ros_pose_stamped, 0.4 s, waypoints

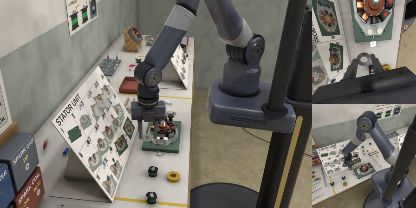R 357 307 896, -1 -1 -100, -95 -31 1, 40. Base. Camera 136 1190 1483, 19 -87 -46, -97 -22 2
pose: {position: {x: 0.3565, y: 0.3066, z: 0.8957}, orientation: {x: 0.810, y: -0.586, z: 0.000, w: 0.007}}
gripper: {position: 0.0399}
base: {forward: 0.0000, left: 0.0000, turn_left: 0.000}

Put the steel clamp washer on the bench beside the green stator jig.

pose: {position: {x: 0.3623, y: 0.3328, z: 0.8330}, orientation: {x: 0.810, y: -0.586, z: -0.002, w: 0.003}}
gripper: {position: 0.0356}
base: {forward: 0.0001, left: 0.0000, turn_left: 0.000}
